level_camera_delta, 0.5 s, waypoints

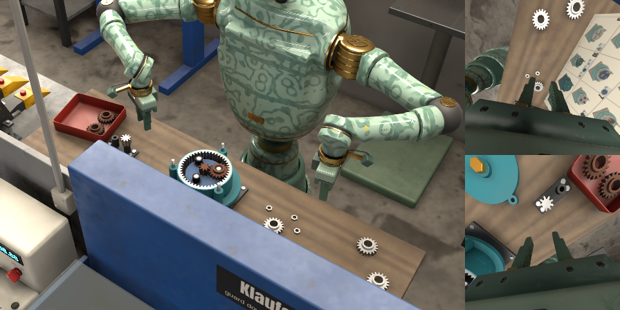R -237 1275 1407, 0 100 0, -50 0 87, 39. L 274 1187 1057, 0 100 0, -40 0 -92, 29. Base. Camera 1404, 2 71 71, 100 -3 0

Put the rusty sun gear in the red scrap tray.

R633461369500544499498 L500500500500500500500 B500500500
